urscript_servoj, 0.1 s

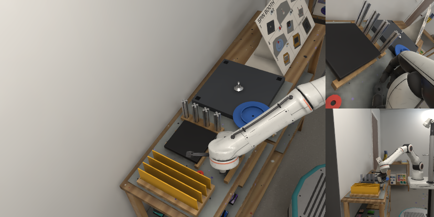R joints -52 41 75 -64 105 98, 522 393 17, 0 -1 -100, 34 -94 1, 18, tips 24 39 154, 24 94 157, 9 62 105, -14 57 94, -30 55 85. Torso joints 455. Base. Camera 158 1031 1159, 47 -48 -74, -81 -57 -15
servoj([-0.9144, 0.7193, 1.3146, -1.1169, 1.8264, 1.7089])
rq_move(221)
set_thumb([0.024, 0.039, 0.154])
set_index([0.024, 0.094, 0.157])
set_middle([0.009, 0.062, 0.105])
set_ring([-0.014, 0.057, 0.094])
set_little([-0.030, 0.055, 0.085])
set_torso([0.455])
set_base([0.000, 0.000, 0.0000])

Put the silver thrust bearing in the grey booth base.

servoj([-0.9149, 0.7295, 1.3216, -1.1088, 1.8048, 1.7286])
rq_move(222)
set_middle([0.009, 0.062, 0.106])
set_ring([-0.014, 0.058, 0.094])
set_base([0.000, 0.000, -0.0001])
